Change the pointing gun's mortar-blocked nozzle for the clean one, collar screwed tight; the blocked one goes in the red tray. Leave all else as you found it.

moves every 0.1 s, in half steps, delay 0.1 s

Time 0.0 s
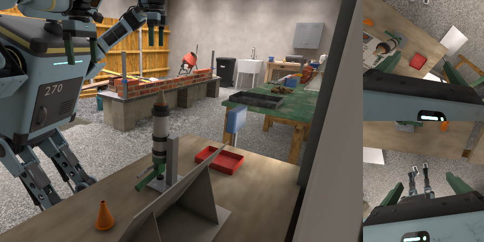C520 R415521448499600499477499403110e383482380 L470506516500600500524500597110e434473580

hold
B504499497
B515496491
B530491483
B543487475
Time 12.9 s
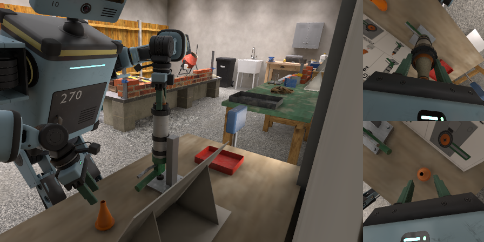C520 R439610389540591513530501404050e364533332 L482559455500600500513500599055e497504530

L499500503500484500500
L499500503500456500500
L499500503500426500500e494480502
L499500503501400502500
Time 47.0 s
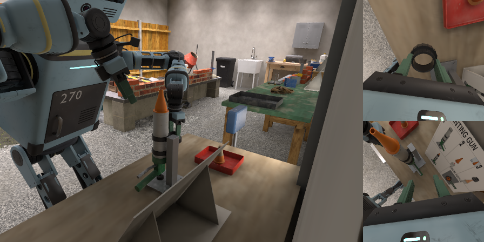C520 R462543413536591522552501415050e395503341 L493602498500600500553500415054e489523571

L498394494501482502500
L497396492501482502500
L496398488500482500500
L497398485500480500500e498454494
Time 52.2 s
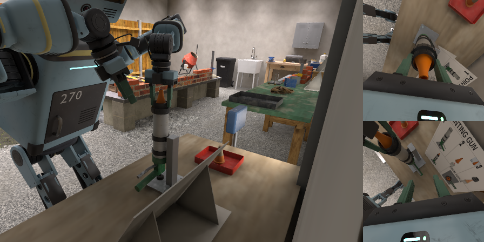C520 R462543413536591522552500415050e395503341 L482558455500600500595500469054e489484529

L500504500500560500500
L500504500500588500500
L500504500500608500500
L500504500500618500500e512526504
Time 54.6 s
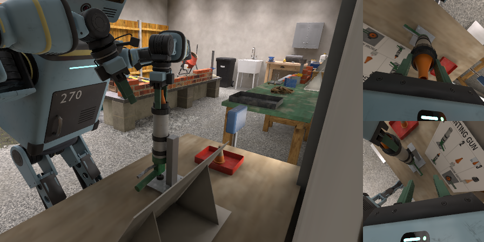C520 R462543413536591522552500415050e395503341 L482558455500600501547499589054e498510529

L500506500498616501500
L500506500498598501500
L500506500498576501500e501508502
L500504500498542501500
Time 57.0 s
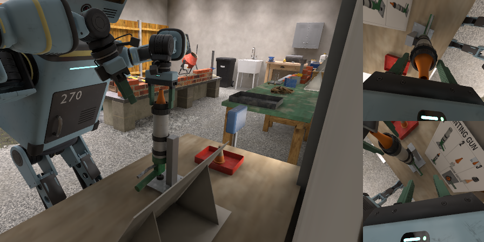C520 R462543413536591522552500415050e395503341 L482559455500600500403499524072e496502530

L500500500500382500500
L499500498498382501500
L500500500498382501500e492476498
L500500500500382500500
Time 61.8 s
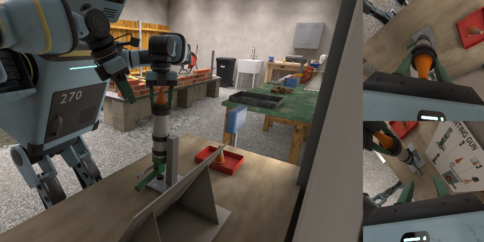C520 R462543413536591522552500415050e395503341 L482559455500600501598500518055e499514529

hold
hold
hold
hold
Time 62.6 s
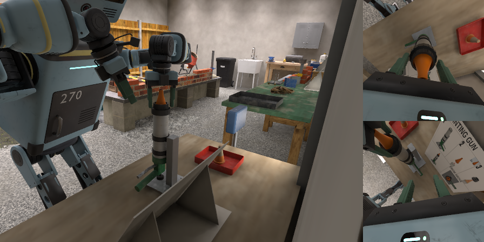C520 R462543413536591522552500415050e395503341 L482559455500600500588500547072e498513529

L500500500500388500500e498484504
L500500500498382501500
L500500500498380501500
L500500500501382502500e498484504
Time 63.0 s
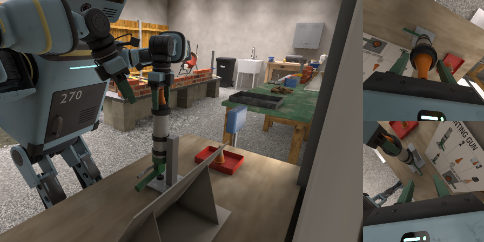C520 R462543413536591522552500415050e395503341 L482559455500600500521500598072e498510530

L500500500501382502500
L499498498500382500500
L500500500498382501500e496482501
L500500500498382501500
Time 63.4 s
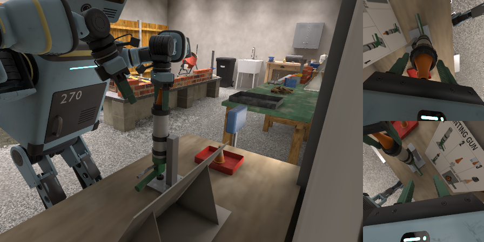C520 R462543413536591522552500415050e395503341 L482559455500600500438500579072e497506530

L500500500500382500500
L500500500500382500500e497482499
L500500500500380500500
L500500500498380501500e492474503
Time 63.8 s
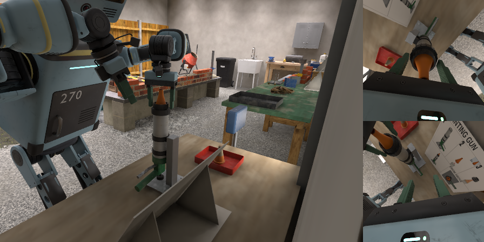C520 R462543413536591522552500415050e395502341 L482559455500600500400500502072e496503530

L500500500498382501500
L500498500501382502500
L500498500501382502500
L500500500500380500500e492476498
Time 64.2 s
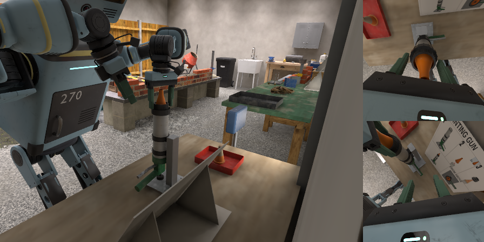C520 R462543413536591522552500415050e395503341 L482559455500600500435500424072e495498530

L500500500500394500500
L500500500500412500500
L500502500500442500500
L500500500500474500500
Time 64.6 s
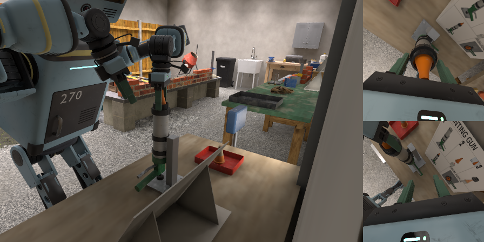C520 R462543413536591522552500415050e395503341 L482559455500600500495500400072e494494530

hold
hold
L500500500500500500473
hold
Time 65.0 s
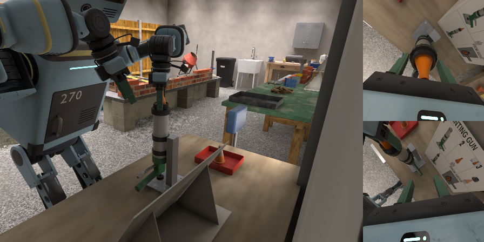C520 R462543413536591522552500415050e395503341 L482559455500600500497500400066e494494530

hold
hold
L500500500500506500500
L500500500500530500500
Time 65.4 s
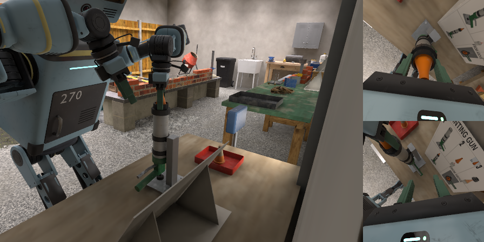C520 R462543413536591522552500415050e395503341 L482559455500600500496500400054e494494530

L500500500500558500500
L500500500500586500500e504510502
L500500500500606500500
L500500500500616500500
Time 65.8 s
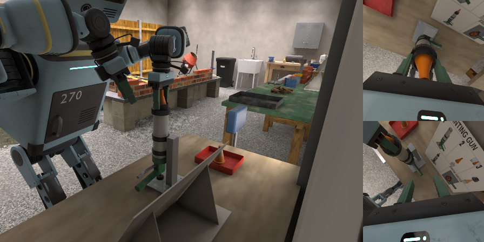C520 R462543413536591522552500415050e395503341 L482559455500600500440500420054e495497530

L500500500499618498500
L500500500499620498500e506518501
L501500502499618498500
L501500502499618498500
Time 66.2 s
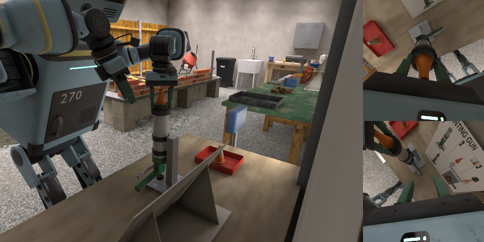C520 R462543413536591522552500415050e395503341 L482559455499600500400499495054e496502530

L501500502499618498500
L501500502499620498500e503514498
L501500502499620498500
L501500502499618498500
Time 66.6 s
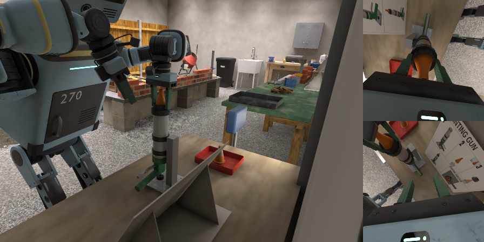C520 R462543413536591522552501415050e395503341 L481559455499600501433499575054e497506530

L503500501499618498500e503514501
L503500501499620498500
L503500501497618499500
L503500501497618499500
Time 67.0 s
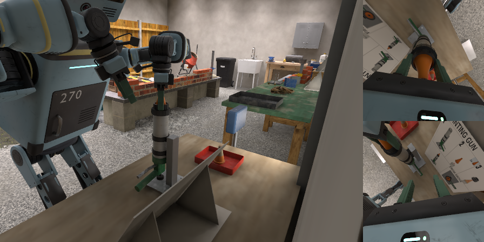C520 R462543413536591522552501415050e395502341 L481559455499600501515499599054e498510529

L503500501497618499500e502512503
L503500501497618499500
L502500499497614499500
L502500499497598499500
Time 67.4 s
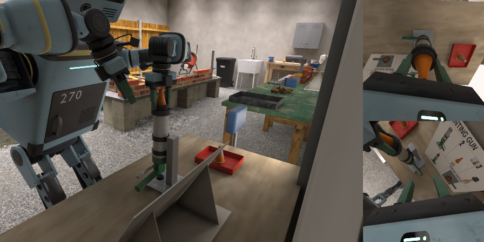C520 R462543413536591522552500415050e395503341 L481560455500600501586499552054e498513529

L502500499497574499500e501502504
L502500499498542501500
L502500499498514501500
hold
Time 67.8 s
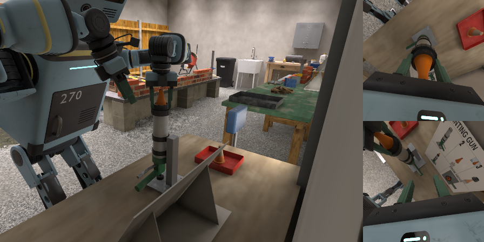C520 R462543413536591522552500415050e395503341 L482560455500600501598500519054e498513529

hold
L502500499498500501518
hold
L500500500
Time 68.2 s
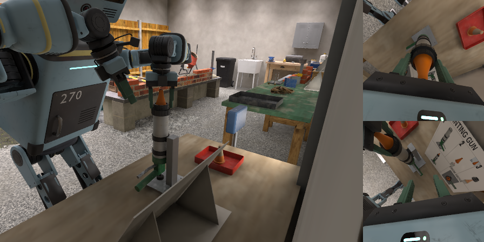C520 R462543413536591522552500415050e395503341 L482560455500600500598500518072e499514529

hold
L498500501500484500500
L500500500500456500500
L500500500500426500500
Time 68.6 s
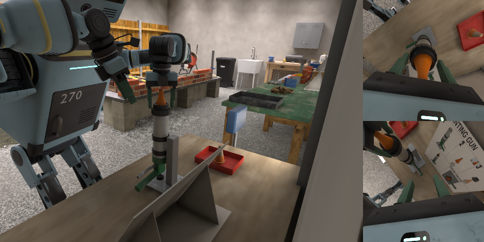C520 R462543413536591522552500415050e395503341 L482560455500600500594500533072e498513529

L500500500500402500500
L500500500500388500500e498488501
L500500500498382501500
L500500500498380501500e497482502
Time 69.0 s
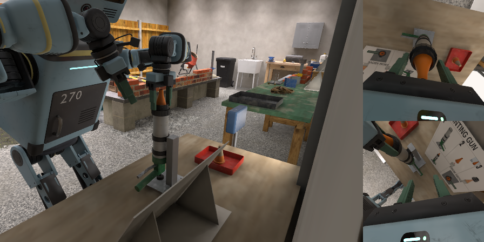C520 R462543413536591522552500415050e395503341 L482560455500600500542500591072e498511530

L500500500501382502500
L500500500501382502500
L499500498498382501500e497484502
L500500500498382501500
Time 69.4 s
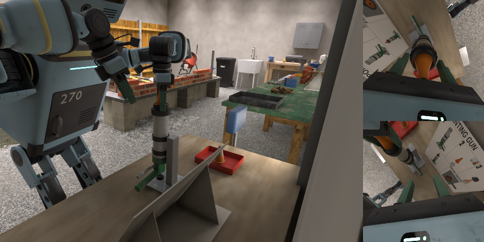C520 R462543413536591522552500415050e395503341 L482560455500600500457500590072e498508530

L500498500500380500500
L500500500500382500500e496480501
L500500500500382500500
L500500500498380501500
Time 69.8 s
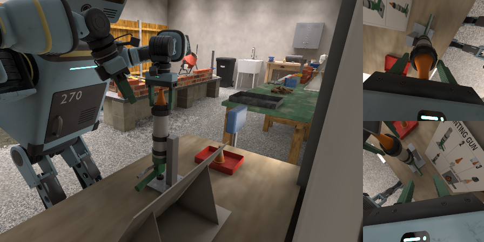C520 R462543413536591522552500415050e395503341 L482559455500600500403500524072e497504530

L500502500499382503500e494482499
L500500500501382502500
L500498500500382500500
L500498500500382500500e493478500
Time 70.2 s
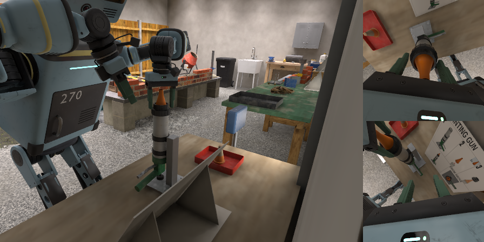C520 R462543413536591522552500415050e395503341 L482560455500600500420500440072e495500530

L500500500500382500500
L500500500500392500500
L500500500500412500500
L500500500500442500500e494484499
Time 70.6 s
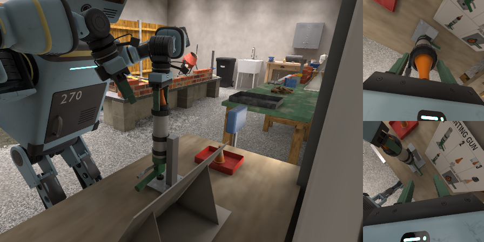C520 R462543413536591522552500415050e395503341 L482560455500600500485500401072e494496530

L500500500500474500500
hold
hold
hold
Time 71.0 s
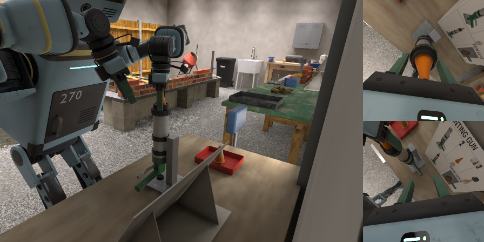C520 R462543413536591522552500415050e395503341 L482560455500600500497500400072e494495530

hold
L500500500500500500473
hold
hold
hold
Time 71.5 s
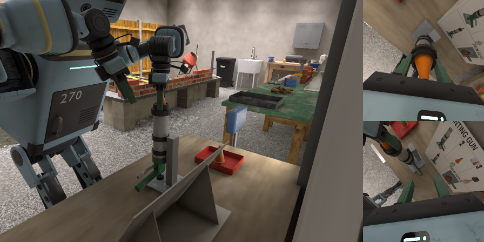C520 R462543413536591522552500415050e395503341 L482560455500600500497500400055e494495530

hold
hold
L500500500500514500500
L500500500500542500500
L500500500500574500500
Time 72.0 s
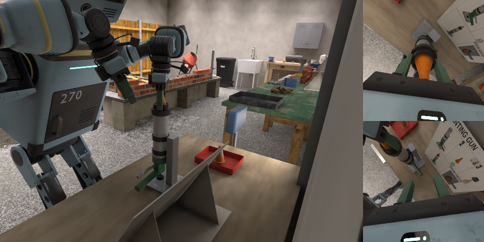C520 R462543413536591522552500415050e395503341 L482560455500600500483500401055e494496530

L500500500500598500500
L500500500500612500500e506516501
L500500500500618500500
L500500500500618500500
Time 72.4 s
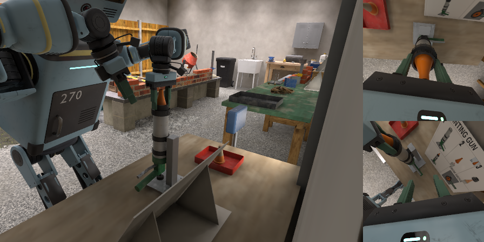C520 R462543413536591522552500415050e395502341 L482560455500600500417500443055e495500530

L501500502499618498500
L501500502499618498500e504518499
L501500502499618498500
L501500502499618498500
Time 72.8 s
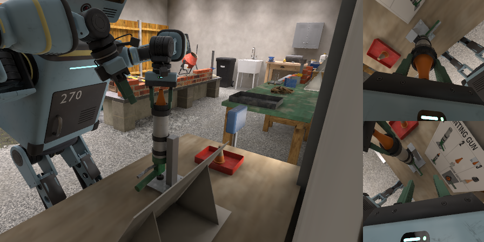C520 R462543413536591522552500415050e395503341 L481560455499600500404499528055e497505530

L501500502499618498500e503516498
L501500502499618498500
L503500501499618498500e503512501
L503500501498620497500
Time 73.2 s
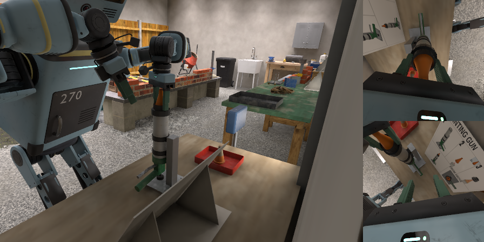C520 R462543413536591522552500415050e395503341 L481560455499600501461499592055e498508530

L503500501498620497500
L503500501498618497500e502512503
L503500501497618499500
L503500501497618499500
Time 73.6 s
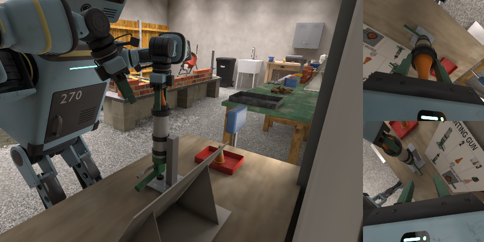C520 R462543413536591522552500415050e395503341 L481560455500600501546499589055e498511529

L503500501497618499500
L502500499497608499500e501508502
L502500499497588499500
L502500499498560501500
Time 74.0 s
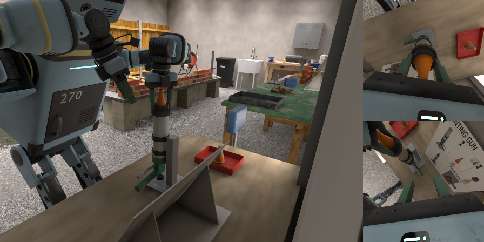C520 R462543413536591522552500415050e395503341 L482560455500600500595500531055e499514529

L501500502500528500500
hold
L501500502500508500500
hold
hold
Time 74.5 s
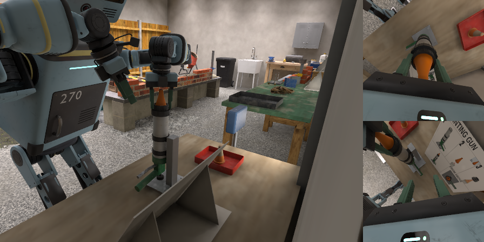C520 R462543413536591522552500415050e395503341 L482560455500600500598500522054e499514529

L501500502500506500530
hold
hold
hold
hold
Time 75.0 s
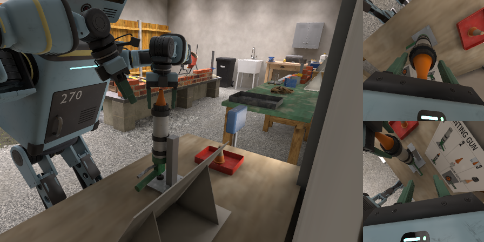C520 R462543413536591522552500415050e395503341 L482560455500600500598500520084e499514529

hold
L498498501
L498482501
L500462500
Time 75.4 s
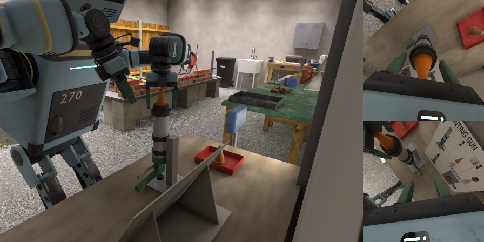C520 R462543413536591522552500415050e395503341 L482560455500600500598500519084e499514529

L500442500
L499430503
L507422514500494500500
L516424533500488500500e492460530
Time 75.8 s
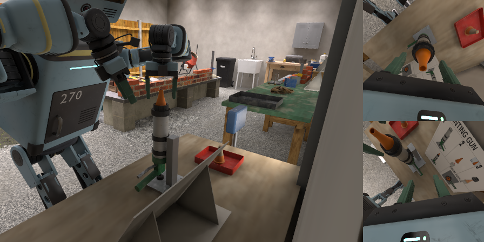C520 R462543413536591522552500415050e395503341 L482546455500600500598500519084e497507529

L526440558500480500500e489466554
L534456576500472500500e488476574
L537474584501470502500e483478587
L538482586500470500500e478482588
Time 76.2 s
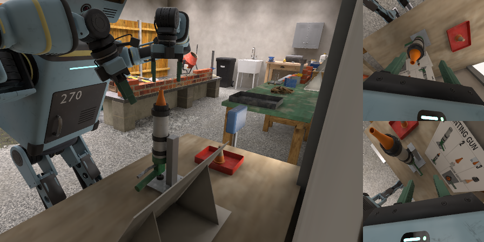C520 R462543413536591522552501415050e395503341 L488535468500600500593500536084e495501544

L534490581500470500500
L530496572500474500500
L526496558502480499500
L521498544503484501500
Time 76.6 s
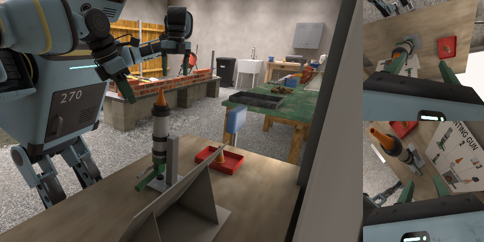C520 R462543413536591522552501415050e395503341 L495533485500600499584500554084e491502559

L512500524501490502500
hold
hold
hold
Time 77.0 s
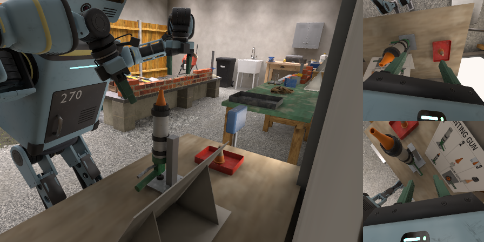C520 R462543413536591522552500415050e395502341 L497533489499600500581501559084e490502562

hold
hold
hold
hold
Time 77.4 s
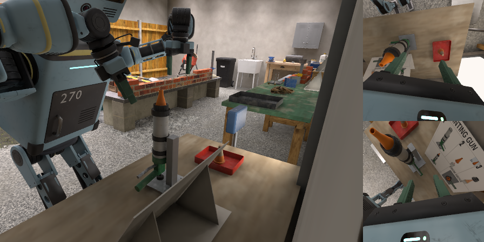C520 R462543413536591522552500415050e395502341 L497533489499600500581501559084e490502561

hold
hold
hold
hold
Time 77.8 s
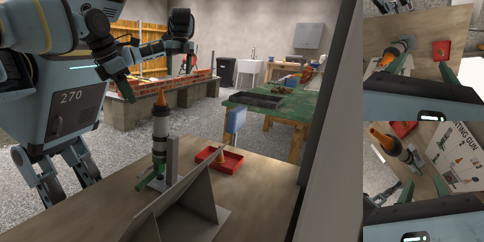C520 R462543413536591522552500415050e395502341 L497533489499600500581501559084e490502561

done
